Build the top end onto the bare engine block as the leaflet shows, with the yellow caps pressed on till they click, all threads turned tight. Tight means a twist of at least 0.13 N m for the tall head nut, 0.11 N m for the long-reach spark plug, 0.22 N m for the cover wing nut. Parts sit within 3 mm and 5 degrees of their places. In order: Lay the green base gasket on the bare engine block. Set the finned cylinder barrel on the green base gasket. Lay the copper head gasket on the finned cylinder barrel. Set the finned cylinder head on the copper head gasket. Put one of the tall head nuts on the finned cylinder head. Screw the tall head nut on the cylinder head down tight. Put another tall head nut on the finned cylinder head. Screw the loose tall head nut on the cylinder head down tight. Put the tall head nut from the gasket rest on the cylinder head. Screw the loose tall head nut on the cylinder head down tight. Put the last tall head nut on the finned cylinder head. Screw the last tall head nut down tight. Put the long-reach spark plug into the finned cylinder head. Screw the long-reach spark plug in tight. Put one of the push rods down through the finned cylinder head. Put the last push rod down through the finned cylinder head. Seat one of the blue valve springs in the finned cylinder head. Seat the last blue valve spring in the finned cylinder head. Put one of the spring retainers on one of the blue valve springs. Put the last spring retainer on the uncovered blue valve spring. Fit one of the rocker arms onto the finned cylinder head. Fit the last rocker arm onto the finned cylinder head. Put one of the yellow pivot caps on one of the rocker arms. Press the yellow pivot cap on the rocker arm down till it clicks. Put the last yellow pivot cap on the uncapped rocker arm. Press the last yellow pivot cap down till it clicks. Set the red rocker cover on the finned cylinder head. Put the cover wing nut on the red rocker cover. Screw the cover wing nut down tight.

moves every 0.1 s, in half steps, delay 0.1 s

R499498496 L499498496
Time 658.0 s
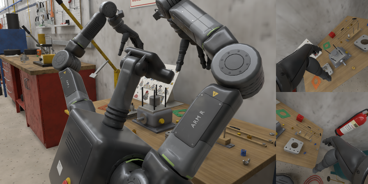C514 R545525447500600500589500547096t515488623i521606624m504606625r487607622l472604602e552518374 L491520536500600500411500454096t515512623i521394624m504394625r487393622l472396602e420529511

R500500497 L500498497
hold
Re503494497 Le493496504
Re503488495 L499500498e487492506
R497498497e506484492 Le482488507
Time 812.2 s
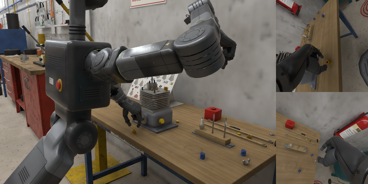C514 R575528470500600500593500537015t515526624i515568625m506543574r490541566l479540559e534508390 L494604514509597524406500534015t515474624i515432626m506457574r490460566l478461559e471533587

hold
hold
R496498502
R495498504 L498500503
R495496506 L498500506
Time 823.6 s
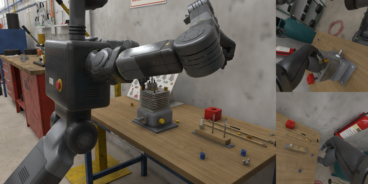C514 R575528471500600500593500537015t515526624i515568625m506543574r490541566l479540559e534508390 L505563547524597507473500596007t515467624i516434625m507457574r490460566l479461559e428514613

L498502503500578500500i500502501r500500501l500500501
L499500504498600499500t500497500i500502500r500500501l500500501
L499498504498606499500t501489497i501509497m500500497r500500497l500500498
L499498504500608500500t501484494i502515494l501500497e586514465
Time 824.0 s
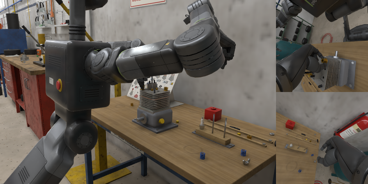C514 R575528471500600500593500537015t515526624i515568625m506543574r490541566l479540559e534508390 L505564547525597494525500597006t516467624i516436626m506457574r490460566l479461560e435520612

L500498503500606500500t501485495r500500497e590496457
L498498503500606500500t501484495i502515495m500500497r500500497l501499497e587486450
L498498503500600500500t501490497i502510497m500500497r500500497
L498496503502566501500t500491498i501508498m500500497r500500497l500500498
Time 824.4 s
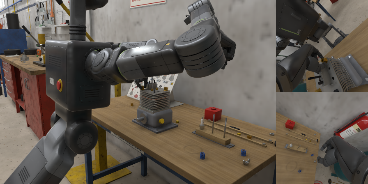C514 R575528471500600500593500537015t515526624i515568625m506543574r490541566l479540559e534508390 L505564547514596478584500554004t515466624i515437625m506457570r490460562l479460556e452521604

Lt501493498i501506498m500500497r500500497l500500498
Li501506499m500500497l500500498
Lt500492498i501508498m500500497r500499497l500499498
Lt501490497i502510497m500500497l500499498
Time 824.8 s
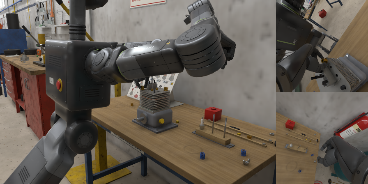C514 R575528471500600500593500537015t515526624i515568625m506543574r490541566l479540559e534507390 L505564547509597476593500536005t515466624i515437625m506457566r490460559l479460553e458521599

Lt501495499i501505499m500500499r500500499l500500499
L496496502t501500500i500499500m500500502r500501501l500501501
L496496502501478498500t500501500m500500502
L494496501501438498500t500502500i500498500e453494532
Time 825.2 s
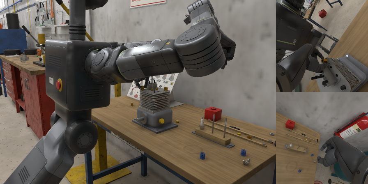C514 R575528471500600500593500537015t515526624i515568625m506543574r490541566l479540559e534507390 L505564547509597476593500537006t515468624i515436625m506457565r491460558l478460553e458521599

L493498500500408500500t500502500i500498500r500500501
L493496500498394499500t500502500i500498500e413492550
L495496496498394499500t500504500m500501503r500500503l500500503
L496496495498392499500m500502504r500500504e415478534
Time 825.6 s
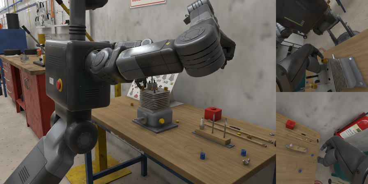C514 R575528471500600500593500537015t515526624i515568625m506543574r490541566l479540559e534508390 L505563547522597487553499585009t515470624i515433625m506457566r491460559l478460553e446520607

L498498493498392499500t500497500i500504500m500500508r499500507l501500506
L496498495500394497500t500495500
L498498496498416499500i500504500m500498504e450448507
L498498496497456498500t500499500i500501500
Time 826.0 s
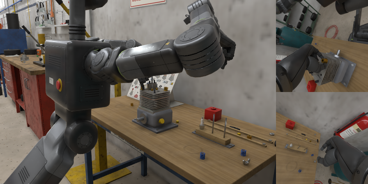C514 R575528471500600500593500537015t515526624i515568625m506543574r490541566l479540559e534508390 L505564547525597506482499598006t515468624i515436625m506457574r490460566l479461559e430515613

L499500502498506499500t501494498i501506498m500499499r500499499l500500499e498488499
L498502503500552500500t501487496i501512496m500500497r500500497l500500497e524524498
L499500504500584500500t502483494i502516495
R499496502 L499498504500598500500t501485495m500500497r500500497l501500497e566540485
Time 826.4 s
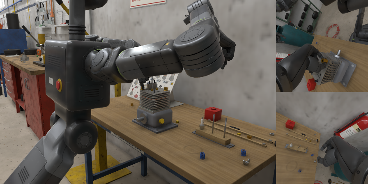C514 R575528471500600500593500537015t515526624i515568625m506543574r490541566l479540559e534508390 L505564547525597502494499600003t515466624i515439625m506456572r490460565l479461558e429511612

L499498504500604500500m500500497r500500497e579524474
L499498504500606500500m500500497r500500497l501499498
L499500504500608500500m500500497r500500497l500500498e591508455
L499500504500606500500
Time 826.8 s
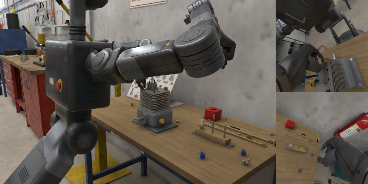C514 R575528471500600500593500537015t515526624i515568625m506543574r490541566l479540559e534508390 L505564547520597484562500578003t515465624i515439625m507456569r490460561l479460555e444518608

L500498503500594500500m500500497r500499497l500500498
L500498503500558500500
L498498503m500500497r500499498l500499498e517492488
hold
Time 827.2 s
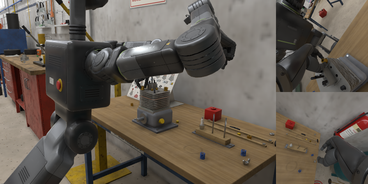C514 R575528471500600500593500537015t515526624i515568625m506543574r490541566l479540559e534508390 L505564547509596475593500536003t515465624i515438625m507456565r490459558l478460553e458519599

Lt500487496m500499498r500499498
Lt500488496i502513495r500499499l500499499
Lt500495498i501506498
L496496502501498498500t501500500i500499500m500501501r500501501l500500501
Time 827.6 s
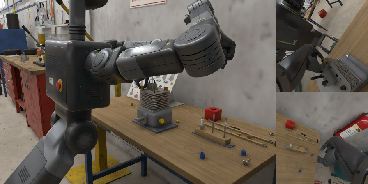C514 R575528471500600500593500537015t515526624i515568625m506543574r490541566l479540559e534508390 L505564547509597475593500536004t515466624i515439625m507455563r490459557l478459551e458518599

L496496502501464498500t501501500l500501501
L496496499501418498500t501501500i500498500e436498542
L494498498500386500500t500502500i500498500
L492496497500376500500t500504500i500498500e400486550
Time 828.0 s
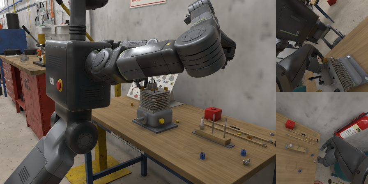C514 R575528471500600500593500537015t515526624i515568625m506543574r490541566l479540559e534508390 L505564547518597482575499567006t515467624i515435625m507456564r490460558l478459552e452518603

L494498495498376499500t500503500i500498500e399478542
L496498495498378499500e408464529
L498498493497390498500t500502500i500500499m500500503r500500502l501500501
Re500500500 L499494494497410498500t500502500i500501500m500500506l500500503e448440503
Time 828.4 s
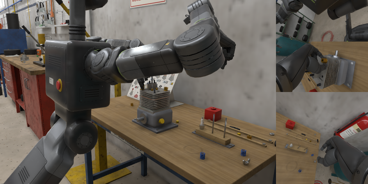C514 R575528471500600500593500537015t515526624i515568625m506543574r490541566l479540559e534508390 L505564547525597502499499600011t515470624i515433625m507456565r490460558l478459552e433514612

L498496496498424499500m500500506r500499505l501501503
L500498497498428499500t500497501i500502501m499500507r500500507l501501506
L500498497498430499500i500505500l501501505
L500498497500432500500t500496500i500506500e506454485
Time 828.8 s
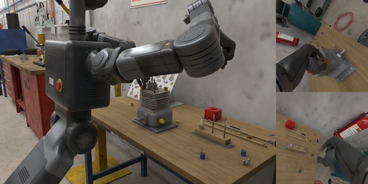C514 R575528471500600500593500537015t515526624i515568625m506543574r490541566l479540559e534508390 L505564547521597515442500582009t515470625i515435626m506457573r490460565l479461559e426499610

L500498497500434500500t500497499i500505499l500500501e520494493
L500500500500446500500t501491497i501509497m500500498r500500498l500500499e523522502
L502500501500470497500t501486495i502513495m500500497r500500497l500500497
L499500502500502500500t502484495i503515495m500500497l501500497
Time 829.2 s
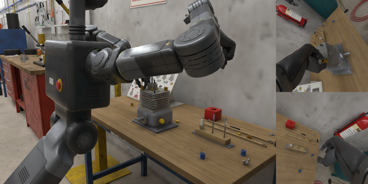C514 R575528471500600500593500537015t515526624i515568625m506543574r490541566l479540559e534508390 L505564547514597521418499557004t515468624i516440625m506456573r490460565l479461559e429498609

L496500502500536500500m500500497r500500497
L495500504500560500500t502484495m500500497r500500497l501499498
L496500505500570500500m500500497l500500498
L496500505500572500500m500500497r500500497l500500498e495548514
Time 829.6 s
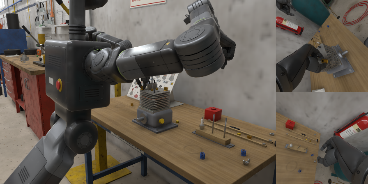C514 R575528471500600500593500537015t515526624i515568625m506543574r490541566l479540559e534508390 L505564547520597517436499577003t515466624i517440625m506456569r490460561l479460556e426501611

L496500505500576500500t501486495m500500497l500500498
L496500505498580499500m500500497r500499497l500499498
L498500506500592500500
L498500506500604500500t501487496m500500497l500499498e565544486
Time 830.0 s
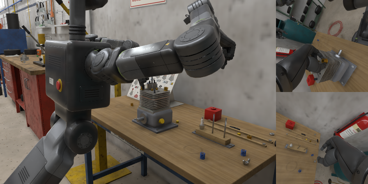C514 R575528471500600501593500537015t515526624i515568625m506543574r490541566l479540559e534508390 L505564547526597504484500599003t515466624i517440625m506456566r491459558l479460553e428511613

L498500506500614500500m500499498r499499498
L501500506500618500500e595520463
L501500506500620500500
L501500506503618500500e599502444
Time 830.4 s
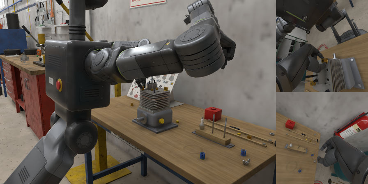C514 R575528471500600500593500537015t515526624i515568625m506543574r490541566l479540559e534508390 L505564547521597484559500580004t515466624i517439625m506455563r490458556l478459551e443519608

L499500504503584500500t502488496i501514495m500500499r500498499l500499499
hold
L498500503500508500500
hold
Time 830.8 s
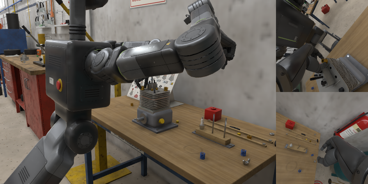C514 R575528471500600501593500537015t515526624i515568625m506543574r490541566l479540559e534508390 L505564547511597477590500544004t516466624i515439625m506455563r490457556l478458551e456519601

hold
L498498503t501493498i502508497
L498496503503492500500t500499500i500501500
L496496502503452500500t500501500i500499500e461496526
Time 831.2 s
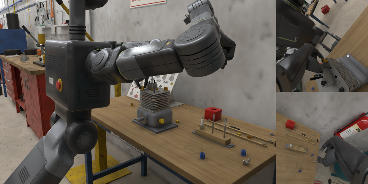C514 R575528471500600500593500537015t515526624i515568625m506543574r490541566l479540559e534508390 L505564547511597476590500544004t516466624i516439625m506455562r490457555l478458550e456519600

L494498501501408498500t500502500i500499500
L493498500501382498500t500502500i500499500e399492555
L495498496498376499500t500503500i500499500e398482546
L498496493498380499500t500503500i499499499
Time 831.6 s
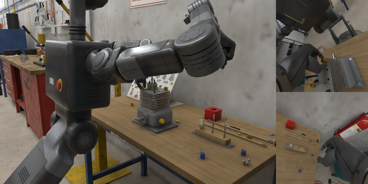C514 R575528471500600500593500537015t515526624i515568625m506543574r490541566l479540559e535508390 L505564547522597489547499588008t516468624i515435626m506455562r490457555l478458550e444519608

L499496494498386499500e419458522
L499494494498400499500i500499499e438440509
L498496496497416498500t500501500i500499500m500501505r500502504l500502504
L498498496498428496500t500502500m500501504l500501503e474434491
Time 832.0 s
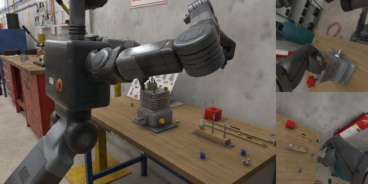C514 R575528471500600500593500537015t515526624i515568625m506543574r490541566l479540559e534508390 L505564547524597508474499597011t515471624i515434625m506455563r490457556l478458551e429510612

L497498498500432497500t500497501i500502501m500501511r500503510l501502508
L498496496500432500500i500503501
L498498496499432502500t500496500i501505500l501501505e517484490
L501498498500432500500e526520502
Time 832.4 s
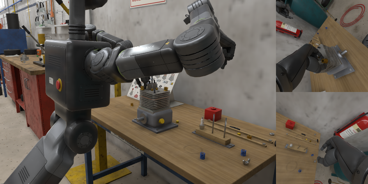C514 R575528471500600500593500537015t515526624i515568625m506543574r490541566l479540559e534508390 L505564547518597518432499574008t515469625i515436626m506457573r490460565l479461559e426498610

L502498501500450497500t500492498i501508498m500500499r500499499l500500499e525532504
L502500501500476497500t501487496i502513496m500500497r500500497l500500497
L499500502500514500500t501483494i502515494l501500497
L496500502499546502500m500500497r500500497l501499497
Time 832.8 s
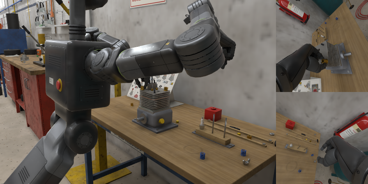C514 R575528471500600500593500537015t515526624i515568625m506543574r490541566l479540559e534508390 L505564547513597522415500553004t515468624i516440625m506457572r490460564l479461557e430501610

L496500505499566502500t502483494i502514495m500500497r500500497
L496500505498572499500m500500497r500500497l500500498
L498498503500572497500t502484495m500500497r500500497l500500498e493544512
L498500503500572500500m500500497l500500498
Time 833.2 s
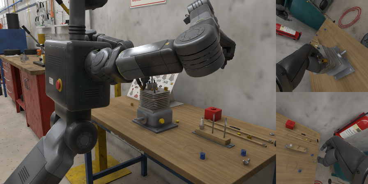C514 R575528471500600500593500537015t515526624i515568625m506543574r490541566l479540559e534508390 L505564547521597514446500584003t516466624i516440625m506457569r490460561l479460555e426504612

L498500503500576500500t501484495m500500497r500499497l500499498
L499500504500590500500
L498500506500604500500i503516494m500500497r500499498l500499498
L498500506500612500500e581534475
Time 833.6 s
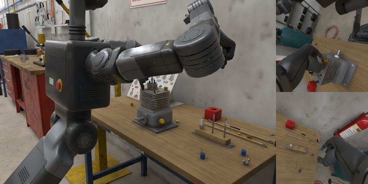C514 R575528471500600501593500537015t515526624i515568625m506543574r490541566l479540559e534508390 L505564547525597500500500600003t516466624i516439625m506456566r490459558l479459552e430515613

L499500504500618500500t500486495i502515494m500499498r500499499l500499499
L501500506500620500500e600508453
L501500506500616500500
L500498503500578500500i503516494r499499499
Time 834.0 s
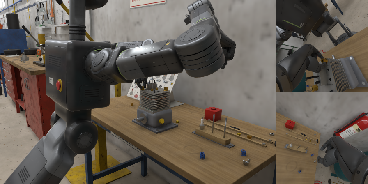C514 R575528471500600500593500537015t515526624i515568625m506543574r490541566l479540559e534508390 L505564547517597481573500568003t515466624i515439625m507456563r490458557l478458551e447521606

L499498502501534498500
hold
hold
hold
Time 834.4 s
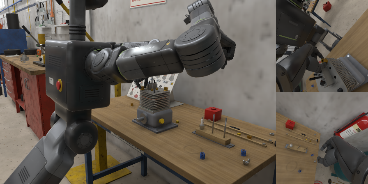C514 R575528471500600500593500537015t515526624i515568625m506543574r490541566l479540559e534508390 L505564547513596477588500548003t515466624i516439625m507456563r490458556l478458551e455521601

Lt501492498i501509498
L496496502502492501500t500499500i500501500
L496496502502452501500t500501500i500499500e462490524
L496496499501408498500t500501500i500499500
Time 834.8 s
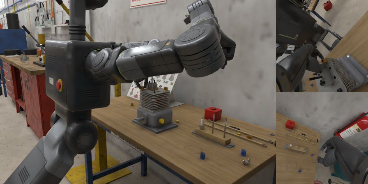C514 R575528471500600500593500537015t515526624i515568625m506543574r490541566l479540559e534508390 L505564547515597480581500558005t514467624i516437625m507456563r490458556l478458551e453520603

L494496498500380497500t500502500i500498500e399488552
L494498495498376499500t500503500
L495498496498384499500i500499499e409472532
L499498494498392499500e426454519
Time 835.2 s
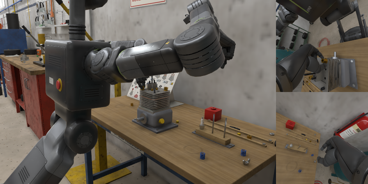C514 R574528471500600500593500537015t515526624i515568625m506543574r490541566l479540559e534508390 L505564547525597498513499599009t514469624i516435625m507456563r490458556l478458551e434517612

L499496494498402499500t500502500m500500501r500500501l500500501e441436508
L499496494497416498500t501503500m500501505r500502503l500500503
L498498496500426497500m500502507r500502506l501502505
L498498499498430499500t500497501i499500501m500501510r500501509l501503508
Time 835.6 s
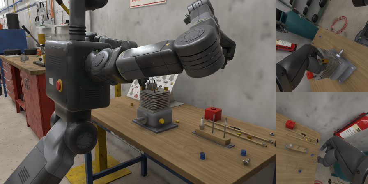C514 R575528471500600500593500537015t515526624i515568625m506543574r490541566l479540559e534508390 L505564547523597511458499591011t515471624i516434625m507456566r490459558l478458553e427508612

L498498499500432500500i499502501l501502506e507468490
L498498499500432500500t500496500i500503500e524508495
L501498498498430499500t500497500i500506500e534534501
Re500502500 L503500500498444499500t501495499i501505499m500499500e534540501
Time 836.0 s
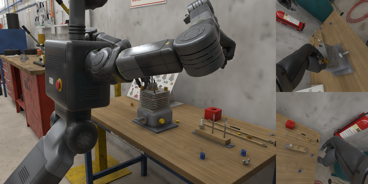C514 R575528471500600500593500537015t515526624i515568625m506543574r490541566l479540559e534508390 L505564547515597521422499562007t515469625i515436625m507457574r490460566l479461560e428502611

L502500501498470499500t501489497i501509497m500500498r500500497l500500498
L499500502500508500500t502484494i502513495m500500497
L496500502500544500500i502511496m500500497r500500497l501500497
L496500502500570500500t502483494i502512496m500500497r500500497l501499497
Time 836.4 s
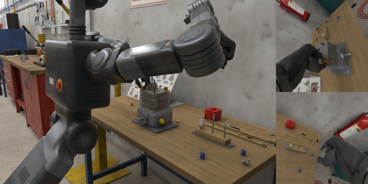C514 R575528471500600500593500537015t515526624i515568625m506543574r490541566l479540559e534508390 L505564547513597522415499552003t515467624i516440624m507457572r490460564l479461558e431507611

L496498502500578500500m500500497
L498498503500578500500m500500497r500500497l500500498
L498498503498578499500i502513495m500500497r500499497l500500498e504546505
L498498503498580499500
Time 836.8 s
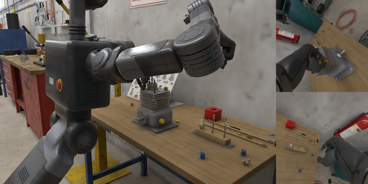C514 R575528471500600500593500537015t515526624i515568625m506543574r490541566l479540559e534508390 L505564547522597513453499588003t516466624i516439625m507456569r490460560l479460555e426511613

L496500505500590500500t500484495m500500497r500499497l500499498
L498498503500598500500
L498498503500608500500t500486495i502514495m500500497r500499498l500499498e575528476
L499500504500614500500
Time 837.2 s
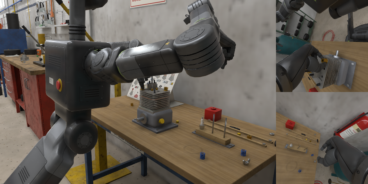C514 R575528471500600500593500537015t515526624i515568625m506543574r490541566l479540559e534508390 L505564547525597496515500599003t515465624i515439625m507456565r490458557l478459553e433521612

L499498504500620500500e598508456
L499498504500612500500m500499498r500499499l500499499
L498498503500572500500
L496498502501530498500
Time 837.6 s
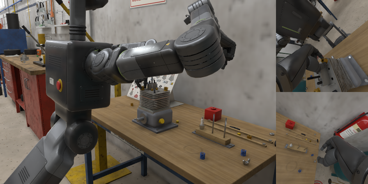C514 R575528471500600500593500537015t515526624i515568625m506543574r490541566l479540559e534508390 L505564547515597479581500559003t515465624i515438625m507456563r490457556l478458551e451524604

L495498504501506498500
hold
hold
L496496502t501493498i501507498
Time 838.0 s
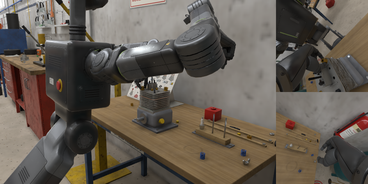C514 R575528471500600500593500537015t515526624i515568625m506543574r490541566l479540559e534508390 L505564547514596478584500554003t515465624i515439625m507455562r490457556l478458551e454524602

L496496502500492500500t501500500i500501500
L494496501501452498500t500501500i500499500e459490524
L494496498501408498500t500501500i500499500
L494496498500382500500t500502500i500498500e401486549
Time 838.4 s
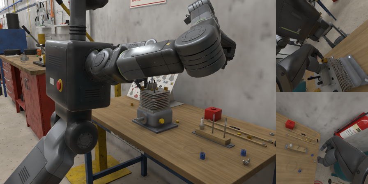C514 R575528471500600500593500537015t515526624i515568625m506543574r490541566l479540559e534508390 L505564547519597482571499571006t515467624i515436625m507455562r490457556l478458551e451523604

L495498496500380500500t500503500i500498500
L498498496500384500500
L499498494498394499500e432454517
L498496496497404498500t500503500m500501505r500502504l501502502
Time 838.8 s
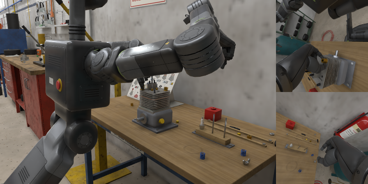C514 R575528471500600500593500537015t515526624i515568625m506543574r490541566l479540559e534508390 L505564547525597502498498600010t514470624i515434625m507455562r490457556l478458551e433520612

L498496496498416496500m500501506r500501504l500501503
L498498496500422497500m499500506r500502507l500501504e482450497
L500498497498426499500t501496500i500503500m499500508r500501507l501502507
Re500500500 L500498497500424500500i500504500e518500496
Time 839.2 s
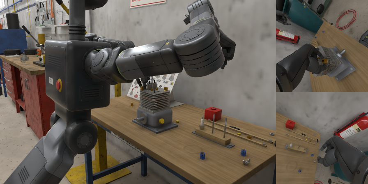C514 R575528471500600500593500537015t515526624i515568625m506543574r490541566l479540559e534508390 L505564547521597516443499582012t514472624i515434625m506456569r490459562l478459555e426509613

L501498498500420500500e538540499
L503498500498426499500t500501500l500500501e552558494
L502500501498456499500t500497499i500503499e536548495
L499502502500494500500t501490497i501509497m500500497r500500497l500499498
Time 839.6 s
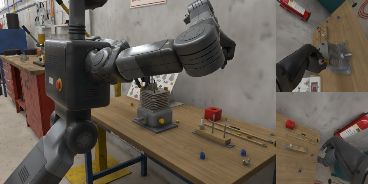C514 R575528471500600500593500537015t515526624i515568625m506543574r490541566l479540559e534508390 L505564546511597523410500544008t515470624i515438625m506457574r490460566l479461559e432513612

L496500502500538500500t502484495i502514495l501500497
L495500504500570500500m500500497r500500497l501499497
L495498504500584500500t501485496i502512496m500500497r500500497l501499497
L496498505500586500500i502513496m500500497r500500497
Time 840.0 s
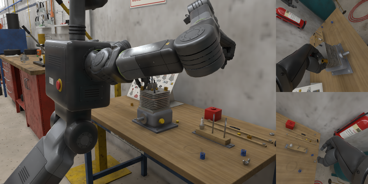C514 R575528471500600500593500537015t515526624i515568625m506543574r490541566l479540559e534508390 L505564547518597518433499574003t516466623i516440624m506456570r490460562l479460556e428519614

L496498505498586499500m500500497r500500497l500500498
L496500505498590499500i502514495m500500497r500500497l500500498e515524496
L498500503500596500500
L499500504500602500500t500488496m500500497r500499498l500499498
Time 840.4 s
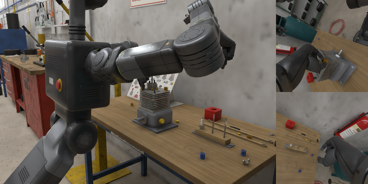C514 R575528471500600500593500537015t515526624i515568625m506543574r490541566l479540559e534508390 L505564547525597506480500598003t516466624i516439625m506456567r490460559l479460554e428522614

L498500506500610500500e576524475
L499500504500616500500m500500497r499499498l500499498
L501500506500620500500e599504454
L501498506500602500500
